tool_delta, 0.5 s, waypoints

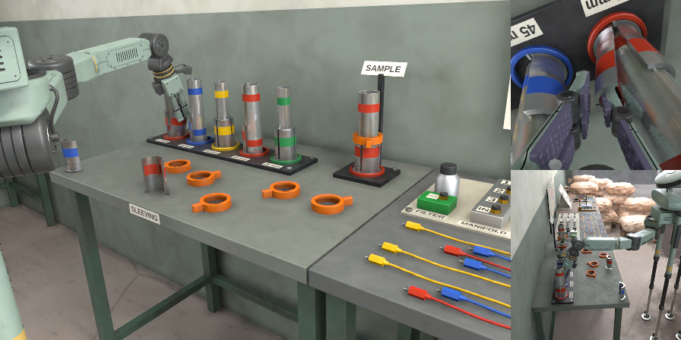R -258 323 1469, 18 91 37, -54 -22 81, 12. Base. Camera 412, -2 34 94, 100 5 0

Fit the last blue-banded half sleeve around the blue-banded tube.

R501502488500500500499 B500500500
